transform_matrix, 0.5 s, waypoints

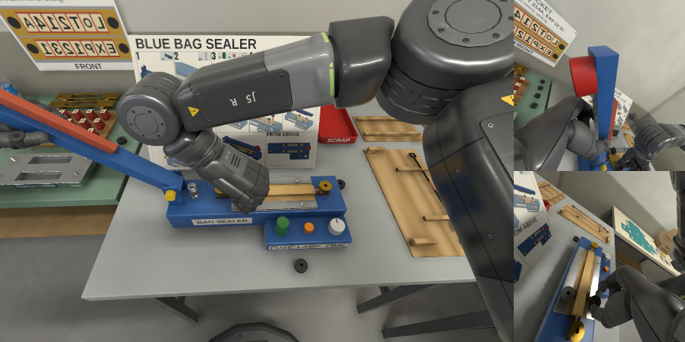R 393 -4 87, 0 0 -100, -27 -96 0, 8, tips 15 31 124, 16 64 125, 6 44 65, -10 42 58, -22 41 53. L 433 269 242, -3 -99 -17, -100 3 0, 16, tips 15 -25 124, 15 -66 126, 6 -45 62, -10 -43 55, -22 -41 51. Base. Head -4 40. Camera 168 -3 445, 63 -6 -77, -7 -100 2
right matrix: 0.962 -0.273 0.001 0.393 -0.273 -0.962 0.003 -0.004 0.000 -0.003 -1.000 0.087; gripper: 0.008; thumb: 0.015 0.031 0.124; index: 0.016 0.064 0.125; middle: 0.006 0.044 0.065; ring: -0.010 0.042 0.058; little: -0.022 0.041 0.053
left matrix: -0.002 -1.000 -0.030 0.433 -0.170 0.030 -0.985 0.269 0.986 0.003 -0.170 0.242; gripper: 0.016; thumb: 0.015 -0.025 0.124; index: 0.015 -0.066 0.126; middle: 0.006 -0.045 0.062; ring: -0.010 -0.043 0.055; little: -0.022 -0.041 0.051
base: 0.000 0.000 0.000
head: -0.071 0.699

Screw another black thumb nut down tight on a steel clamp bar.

right matrix: 0.076 -0.997 0.003 0.393 -0.997 -0.076 0.003 -0.005 -0.002 -0.003 -1.000 0.085; gripper: 0.000; thumb: 0.016 0.036 0.123; index: 0.017 0.057 0.124; middle: 0.006 0.044 0.067; ring: -0.010 0.042 0.059; little: -0.021 0.041 0.053
left matrix: -0.003 -1.000 -0.030 0.432 -0.170 0.030 -0.985 0.269 0.986 0.002 -0.170 0.243; gripper: 0.001; thumb: 0.018 -0.039 0.121; index: 0.017 -0.051 0.122; little: -0.021 -0.041 0.051
